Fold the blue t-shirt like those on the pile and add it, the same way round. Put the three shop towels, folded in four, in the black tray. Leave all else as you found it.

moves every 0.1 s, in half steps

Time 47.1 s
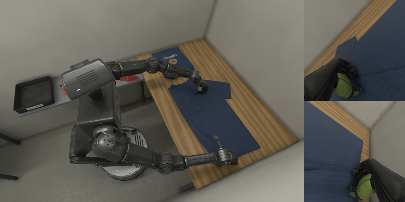C558 R610755302495600499598505519030t515524624i521569625m504569625r488570622l472571609e514711286 L594755427494600499401494484030t515476624i521431625m504431625r488430622l472428610e498690438

R510498507 L514496505
L502498502
hold
hold
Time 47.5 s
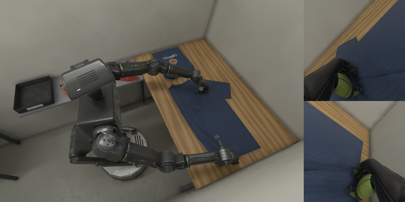C558 R611755303495600499598505519030t515524624i521569625m504569625r488570622l472571609e515709288 L595755427494600499401494484030t515476624i521431625m504431625r488430622l472428610e499690434

R498498500
hold
hold
L494496500
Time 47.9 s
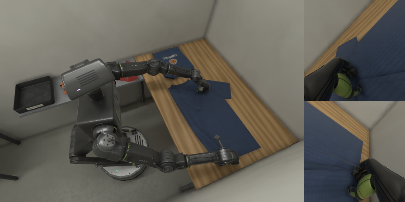C558 R611755303495600499598505519030t515524624i521569625m504569625r488570622l472571609e515709288 L595755427495600499401494484030t515476624i521431625m504431625r488430622l472428610e499690434

hold
hold
hold
R496498500 L498490500500500498500
R496498500502500498500 L498484498500500496500
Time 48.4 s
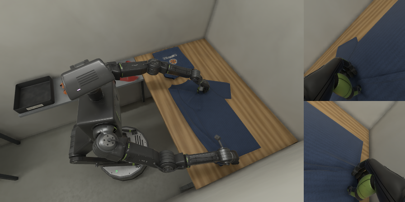C558 R611755303495600499598505519030t515524624i521569625m504569625r488570622l472571609e515709288 L595754427495600499401495484030t515476624i521431625m504431625r488430622l472428610e499690434

R496500500502500496500 L500480498500500494500
R494500500500500496500 L500482498500500494500
R488498497500500496500i500500501 L500484500
R480498495m500500501 L500486498
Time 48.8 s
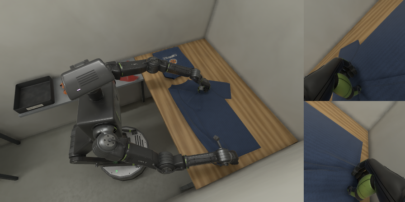C558 R610755303498600500598502519030t515524624i521569626m504569625r488570622l472571609e513712286 L596751427499600500401499484030t515476624i521431625m504431625r488430622l472428610e498689437

R478500493 L502486496
R476500493 L502484496500500498500
R476498495i500500499 L502484496
R476498495 L502486498
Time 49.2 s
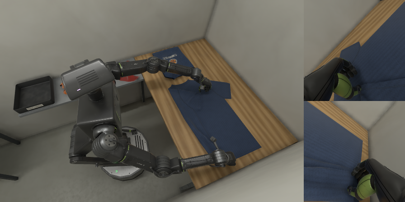C558 R606755301499600500598501519030t515524624i521569626m504569626r488570622l472571609e509717282 L597748426499600500401499484030t515476624i521431625m504431625r488430622l472428610e499687436

R478498495m500500499 L502486496
R478498495 L502486496
R478498493 L502486496
R478498493 L500486498500500498500
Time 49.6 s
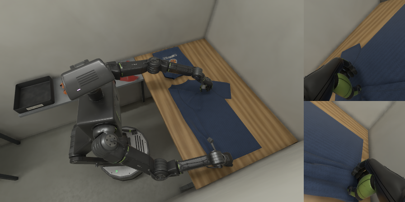C558 R602755300499600500598501519030t515524624i521570625m504569625r488570622l472571609e506721279 L599746425499600500401499484030t515476624i521431625m504431625r488430622l472428610e500686434

R478498495 L500486498
R478498497 L502486500
R478496495 L502486498
R480498495 L500486496
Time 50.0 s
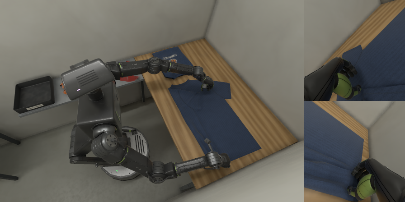C558 R598755299499600500598501519030t515524624i521570625m504569625r488570622l472571609e503724277 L600743425500600500401500484030t515476624i521431625m504431625r488430622l472428610e500685432

R486498497 L498490498
hold
hold
hold
R498488502t500503500i500499500r500495500l500495500 L494496502500498500500t500497500r500501500l500501500
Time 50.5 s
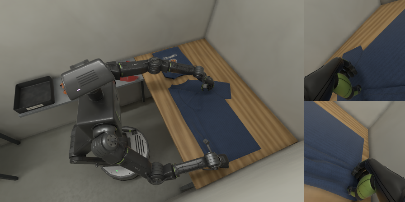C558 R596756298498600500598502519030t515525624i521570625m504569625r488570622l472571609e502724276 L600742425500600500401500484030t515476624i521431625m504431625r488430622l472428610e501685432

R498476502t500508498i500496499m500499500 L492496504500496498500t500493499i500502500m500502500
R498464502498500498500t501513497i500494499m500497500 L487496509500494498500t500498500i500501500m500501500e497492518
R498460506498500496500t501510498r500498500 L483496511498492500500t500502500
R499464512498498498500t499493502i500502501m500500501r500504500l500504500 L481494513498490500500m500499500
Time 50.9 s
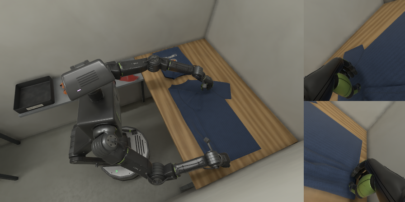C558 R596750299500600500598500519014t516536622i521564624m504567625r488565622l472567609e503724275 L599742426500600500402500480026t515473624i521432625m504432625r488431622l472429610e499683436

R503468516500496500500i500504501r500504500 L479494513500488500500
R501482514
Rm500501500
hold
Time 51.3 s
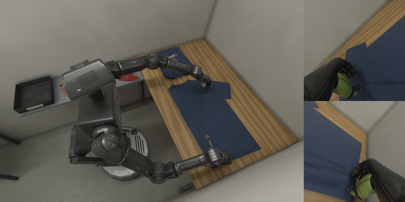C558 R597746301499600500598501521027t514526625i521568625m504568626r488569622l472571609e504722276 L596742428500600500403500475028t515475624i521432625m504432625r488431622l472429610e498683440

hold
B503500500
B510501500
B520502500
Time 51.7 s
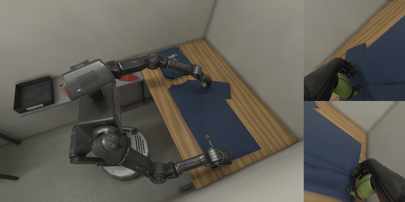C558 R598745301500600500598500521028t514526625i521568625m504568626r488569622l472571609e506722277 L597741428501600500403501475028t515475624i521432625m504432625r488431622l472429610e500683440

B529502500
B538502500
L502500502 B544503499
B549503499
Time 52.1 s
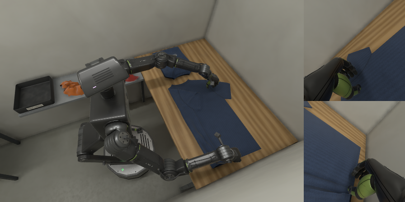C558 R613746305500600500598501521028t514526625i521568625m504568626r488569622l472571609e521722281 L613742431500600500403500475028t515475624i521432625m504432625r488431622l472429610e515683443

B552504500
B553504500
B553504500
B551503500
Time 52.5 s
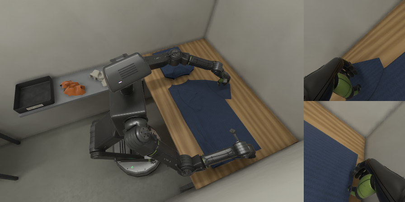C558 R633746309499600500598501521028t514526625i521568625m504568626r488569622l472571609e543722286 L633742436500600500403500475028t515475624i521432625m504432625r488431622l472429610e537683449

B547503500
B542503499
B535503499
B527502500
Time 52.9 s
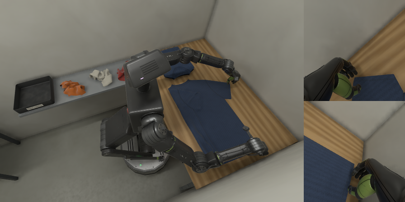C558 R654746314499600500598501521028t514526625i521568625m504568626r488569622l472571609e561722290 L654742441500600500403500475028t515475624i521432625m504432625r488431622l472429610e555682453

B517501500
B508500500
hold
hold
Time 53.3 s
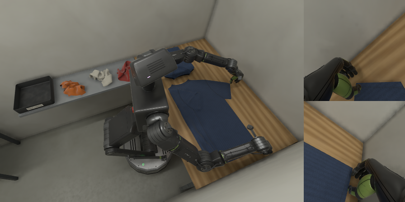C558 R658746315499600500598501521028t514526625i521568625m504569626r488569622l472571609e565722290 L658742442500600500403500475028t515475624i521432625m504432625r488431622l472429610e559682455

hold
hold
hold
hold
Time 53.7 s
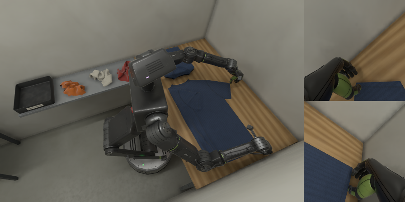C558 R658746315499600500598501521028t514526625i521568625m504569626r488569622l472571609e565722291 L658742442500600500403500475028t515475624i521432625m504432625r488431622l472429610e559683454

hold
hold
hold
R508498506 L496500506500498500500
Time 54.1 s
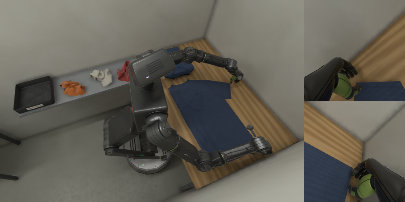C558 R658746315500600500598501521028t514526625i521568625m504569626r488569622l472571609e565722291 L658742442500600500403500475028t515475624i521432625m504432625r488431622l472429610e559683454

R517498511500498500500 L495502512
R527500518 L495508518500496500500
R533504522500498500500 L495512522500492500500
R533506522500498498500 L495516522500492500500
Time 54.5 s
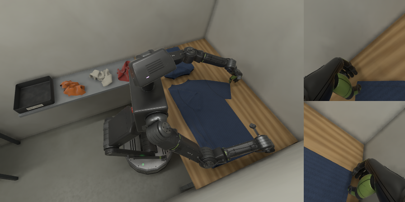C558 R664747319499600500598501522028t514526625i521568625m504569626r488569622l472571609e570718295 L657744445500600500404500472028t515475624i521432625m504432625r488431622l472429610e559684455

R529508518500496498500 L495518520500492500500
R523510513 L495520516500492500500
R519512511500498498500 L495522512500494500500
R513518509500496498500 L496528508500496500500
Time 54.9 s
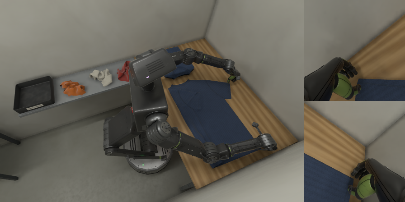C558 R670750322500600500597500524028t514526625i521568625m504569626r488569622l472571609e573714300 L657749449500600500406500466028t515475624i521432625m504432625r488431622l472429610e559686454

R510522509 L496528506500496500500
R506522504500498500500 L496524504500496498500
R502516502 L496518504
R498508502 L496508502
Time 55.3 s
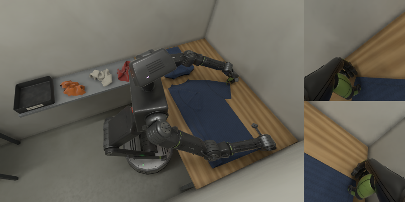C558 R672754323499600500597501526028t514526625i521568625m504569626r488569622l472571609e574713302 L657754450500600500407500464028t515475624i521432625m504432625r488431622l472429610e559689453

hold
hold
hold
hold
R498500500 L496500500
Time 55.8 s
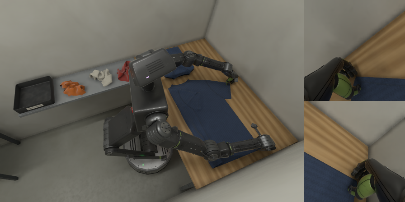C558 R671755323500600500597500526028t514526625i521568625m504569626r488569622l472571609e574713302 L657755450500600500407500464028t515475624i521432625m504432625r488431622l472429610e559690452

R498502500 L496504500
R498502502 L496506500
R496504502 L496504500
R496504500 L496502500
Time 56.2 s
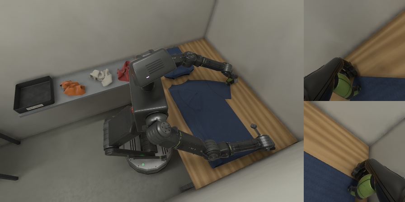C558 R672756323500600500597500526028t514526625i521568625m504569626r488569622l472571609e574713303 L657756450500600500407500464028t515475624i521432625m504432625r488431622l472429610e559690452

R496504500 L498502500
R496506500 L498504500
R496508500t501499500 L496504498
L496502500
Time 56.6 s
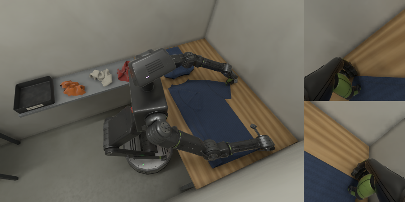C558 R671757323500600500597500526027t514526624i521568625m504569626r488569622l472571609e574713303 L657757450500600500407500464028t515474624i521432625m504432625r488431622l472429610e559691451

Rt501499500
R498506500 Li500499500r500504500l500504500
Lt501496500i500501500m500501500r500505500l500505500
Rt501499500 Lt500501500i500499500m499500500r500501500l500501500
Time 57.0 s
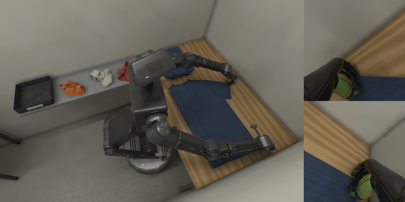C558 R672757323500600500597500526028t515525624i521568625m504569626r488569622l472571609e574713303 L657757450500600500407500464027t515474624i521432625m504432625r488435622l472433610e559691451

Lt500496500i500501500m500501500r500502500l500502500
L498504500t501493499i500503500m500502500
R496506500
Lt501496500m500502500r500502500l500502500
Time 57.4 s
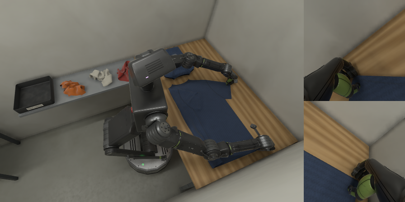C558 R672757323500600500597500526028t515525624i521568625m504569626r488569622l472571609e574713303 L657757450500600500407500464020t515469623i521434625m504434625r488436622l472434610e560691450

L496504502t500499500r500503500l500503500
R498508500 L498506502m500501500
Rt502499501 L498506502t500501500m500501500
hold
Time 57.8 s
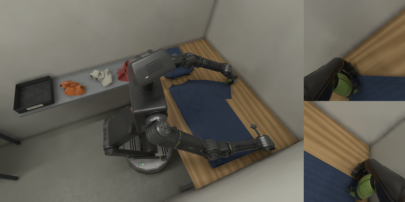C558 R672757323500600500597500526028t515525624i521568625m504569626r488569622l472571609e575713303 L657757449500600499407500464020t515469623i521435625m504435625r488439622l472437610e560692450

R496508500 Lt500501500
hold
Lt500502501
Rt501505500i500495500m500494500r500495500l500495500 Lt500499500i500501500
Rt500505500 Lt501488498i500506499m500503499
Rt500505500i500495500m500494500r500495500l501495500 Lt503477492i499512497m500507498r500501500l500501500
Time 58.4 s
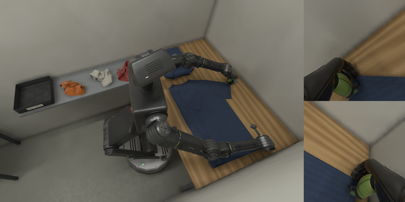C558 R671757323500600500597500526022t515527625i521564625m504564626r488565622l472567609e574713303 L657757450500600499407500464016t515468623i521437625m504436625r488439622l472437610e560692450

R498508500t500506500i500495500m500494500r500495500l501495500 Lt504470487i499516495m500509497
Rt500501500i500495500m500494500r500495500l500495500 L498504500t503477489i499513495m500508497r500503500l500503500
Ri500495500m500494500r500495500l500495500 L498504500i500512495m500506498r500503500l500503500
R496508500i500495500m500494500r500495500l500495500 Li500513495r500503500l500503500
